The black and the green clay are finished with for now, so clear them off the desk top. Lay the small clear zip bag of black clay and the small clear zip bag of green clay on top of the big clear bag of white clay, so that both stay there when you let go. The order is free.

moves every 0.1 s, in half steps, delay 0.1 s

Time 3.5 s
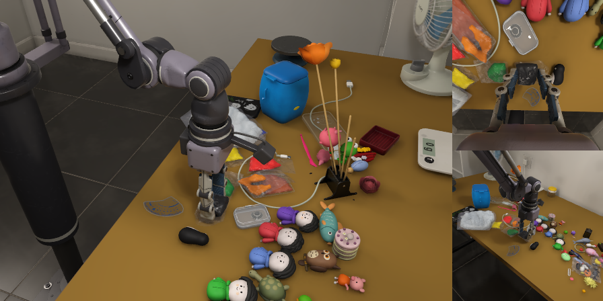C539 R495629368500600500464500407040

R502464519
R503482512
hold
hold
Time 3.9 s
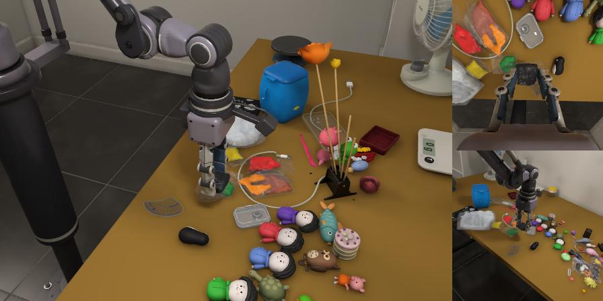C539 R495620372500600500464500407040

hold
R501496522
R506492549
R510488578
R513486596
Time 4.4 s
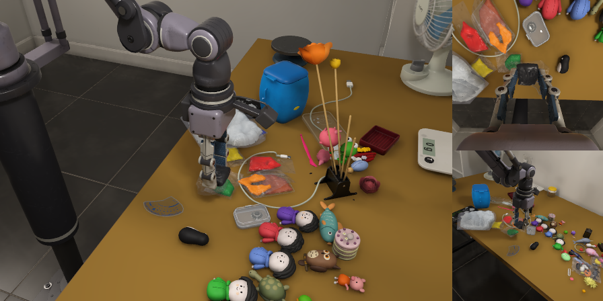C539 R496619377500600500464500407040

R514490608
R517494611
R516498613
R514502612
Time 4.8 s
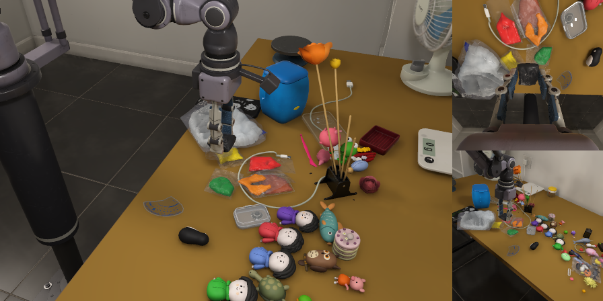C539 R499617399500600499464500407040

R514506612
R515510606
R512528578
R507544547
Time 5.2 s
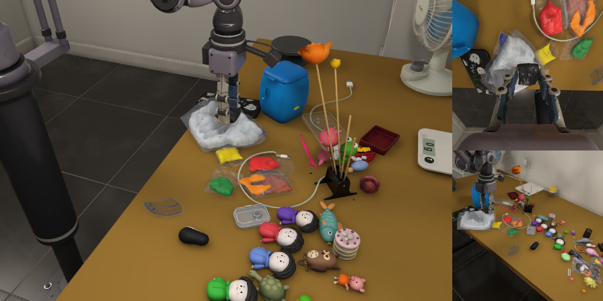C539 R503618423500600499464499407040

R502544521
R499532506
R501516498
R501504498
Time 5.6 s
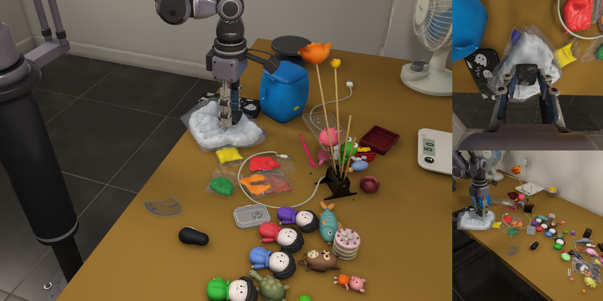C539 R503627429500600500464500407040

hold
hold
R500500500500500500519
hold
hold
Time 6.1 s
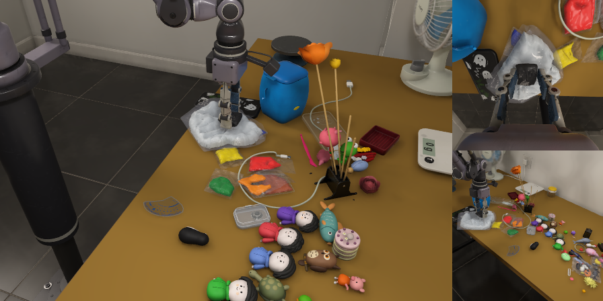C539 R503627429500600500464500407041

hold
hold
hold
R500480500
R501458494
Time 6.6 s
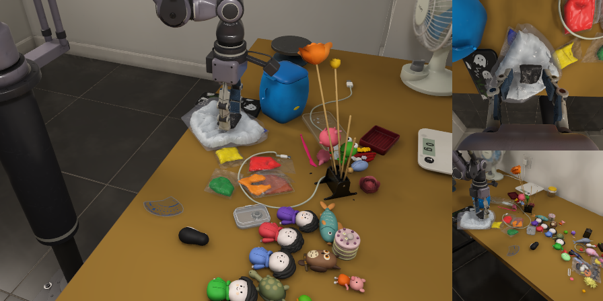C539 R503627429500600500464500407059

R496448470
R492452441500500500497
R490472416
R490494403
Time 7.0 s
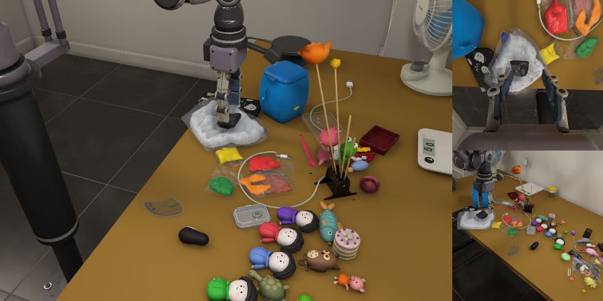C539 R502617421500600500464500407056

R489510396
R488518397
R488526402
R489532409
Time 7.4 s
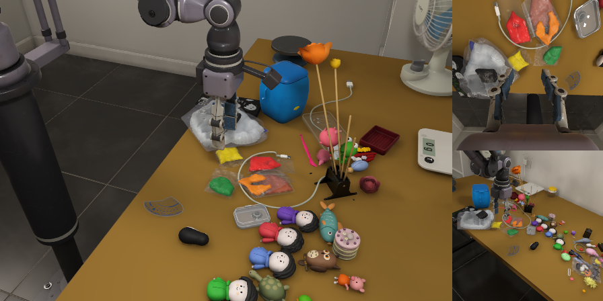C539 R500619399500600501464501407056

R493528430
R495520454
R498510477
hold
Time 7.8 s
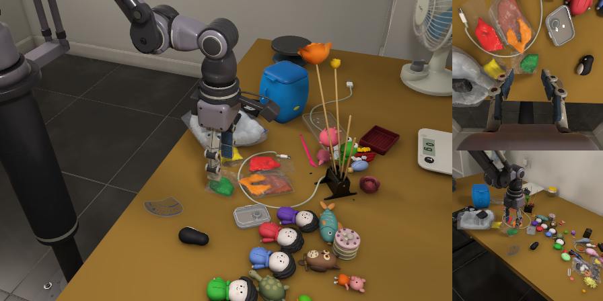C539 R498624385500600500464500407056

hold
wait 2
R502514501
R502530501
R502542501
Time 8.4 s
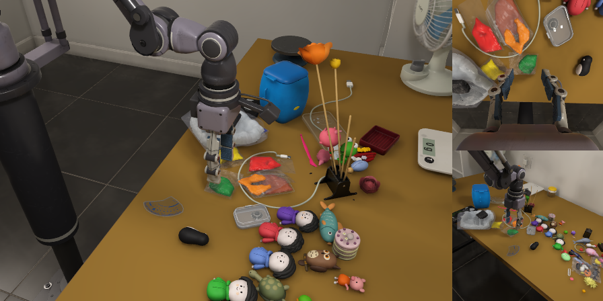C539 R498625385500600500464500407056

R502544501
R500536500
R500524500500500500489
hold
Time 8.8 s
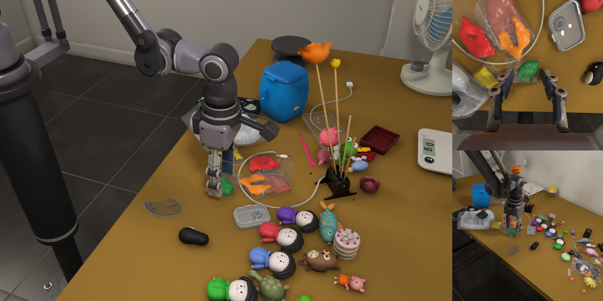C539 R498634385500600500464500407056

hold
hold
R500500500500500500490
hold
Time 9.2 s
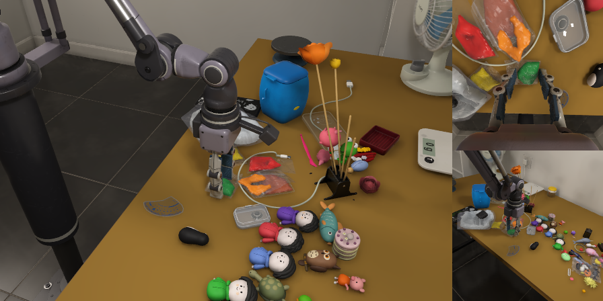C539 R498635385500600500464500407045

R500500500500500500497
hold
hold
hold
R488500503
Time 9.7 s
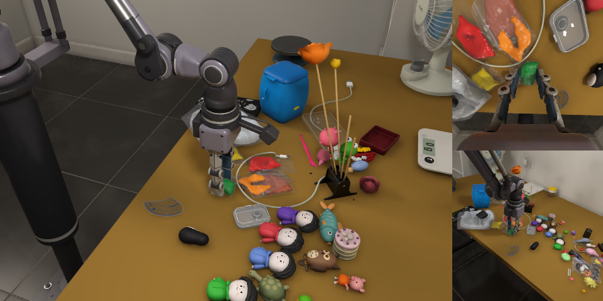C539 R498635385500600500464500407034

R472498507
R459494512
R455486517
R461458522
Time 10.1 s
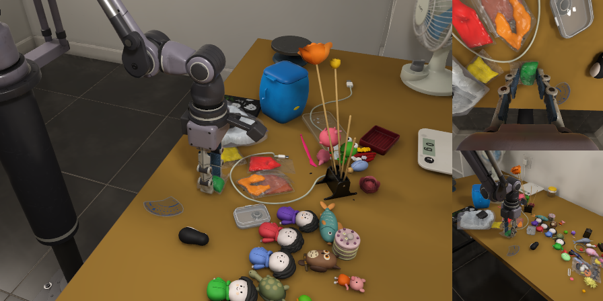C539 R492634387500600500464500407034

R474432523
R484434519
R490454513
R497476507
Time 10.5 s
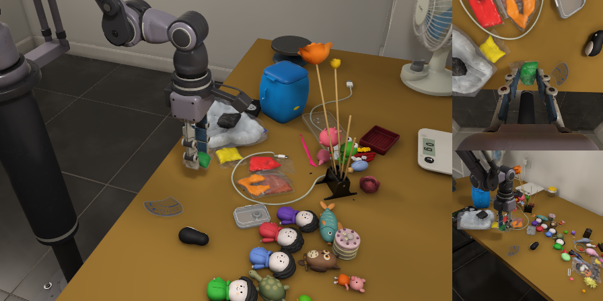C539 R487622391500600500464500407034

hold
hold
hold
R501496518
R502490543
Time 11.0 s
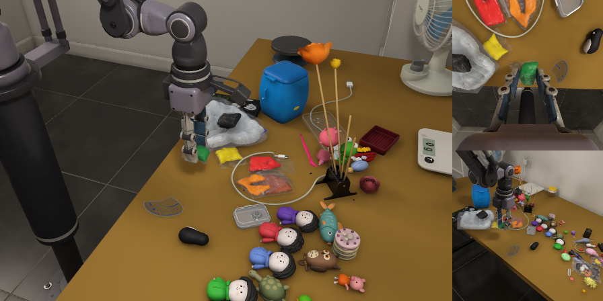C539 R487620392500600500464500407034

R505486571
R504486590
R504492601
R505498604
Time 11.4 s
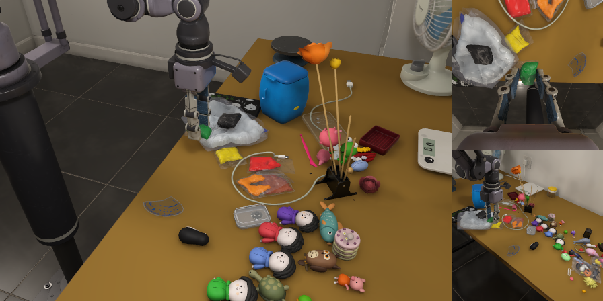C539 R488617408500600500464500407034

R506508602
R506520596
R504538563
R501548531
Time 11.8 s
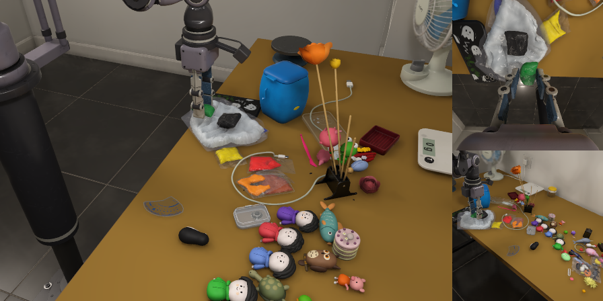C539 R489620429500600500465500407034

R500542509
R501530503
R500514500
hold
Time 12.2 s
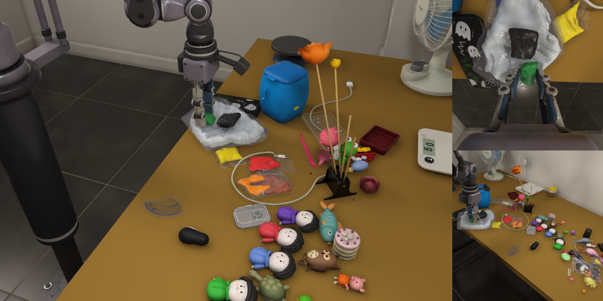C539 R489628432501600500464500407034

hold
R501502498499500502517
hold
hold
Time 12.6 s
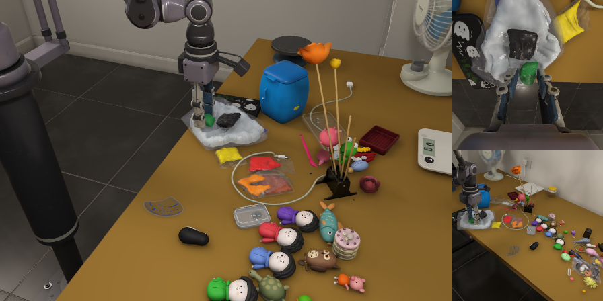C539 R489628431500600500464500407047

hold
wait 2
R500492500
R500476500
R500454500500500500540
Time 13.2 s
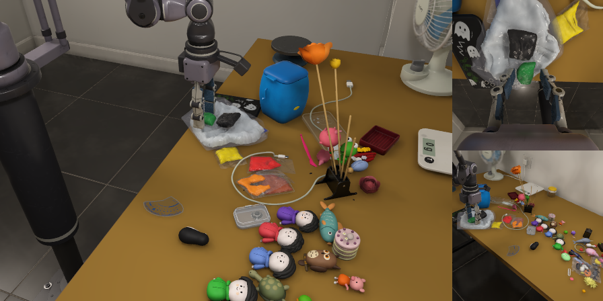C539 R489627431500600500464500407051

R500434500500500500540
R500424500500500500540
R500422500500500500540
R500432500500500500520
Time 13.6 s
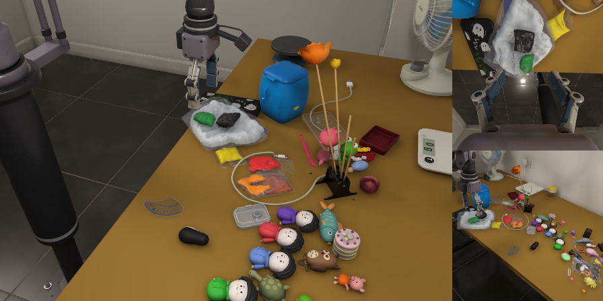C539 R489613431500600500464500407099

R500452500
R500472500
R500488500
hold
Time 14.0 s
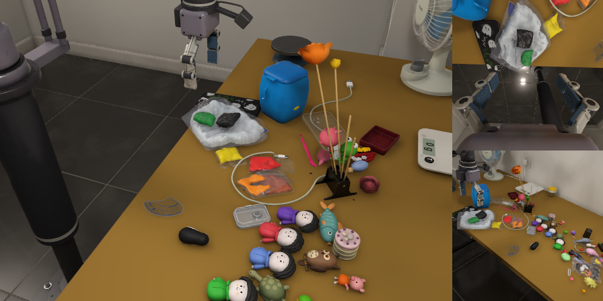C539 R489603431499600500464500407106

hold
hold
hold
hold
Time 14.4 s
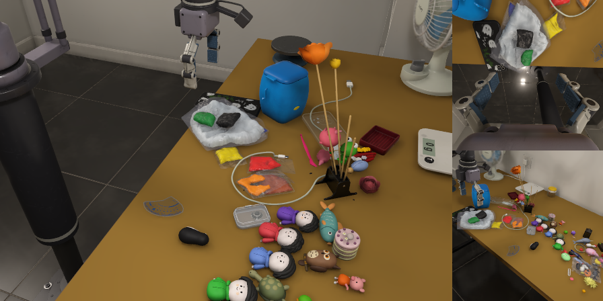C539 R489603431500600500464500407106

hold
hold
hold
hold
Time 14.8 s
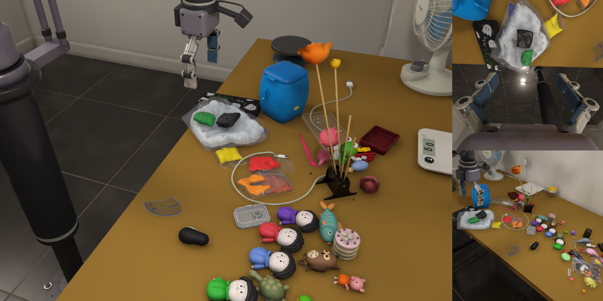C539 R489603431500600500464500407106

done
